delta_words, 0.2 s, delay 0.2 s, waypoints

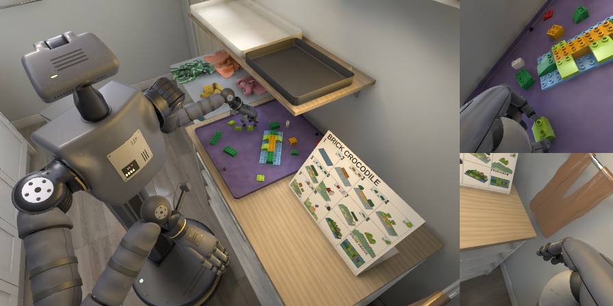R -117 748 297, 0 100 0, 92 0 -40, 96, tips 15 -12 123, 21 106 124, 4 106 125, -13 107 122, -28 104 102. L 38 950 1045, -1 100 0, -100 -1 -6, 13, tips 16 -27 124, 15 -67 125, 6 -43 71, -10 -40 63, -21 -40 57. Base. Camera 976, -5 74 67, 100 7 0

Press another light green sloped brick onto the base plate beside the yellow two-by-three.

R right 0 tipaway 0 L right 12 up 42 near 15 cw 12 close 13t504463483i507538482m500500495r500500495l500500497 B500500500
